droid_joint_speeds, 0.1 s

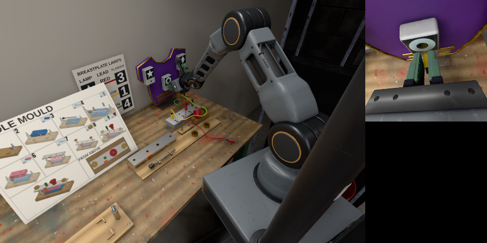R joints -1 46 97 141 26 26, 696 62 131, 81 29 -51, 33 -94 0, 11. Torso joints 575. Base. Camera -119 401 618, 70 -34 -63, -45 -89 -2

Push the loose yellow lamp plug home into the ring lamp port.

[0.00, 0.00, 0.01, 0.05, 0.01, -0.05, 0.73, 0.000, 0.000, 0.000, 0.00]
